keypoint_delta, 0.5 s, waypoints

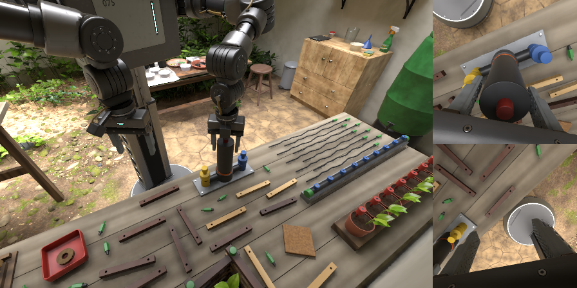R -225 385 406, 0 100 0, -100 0 5, 80. L 32 463 499, 0 100 0, 99 0 -13, 66. Camera 627, 0 67 74, 100 0 0

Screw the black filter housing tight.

L500499501480501494519501504
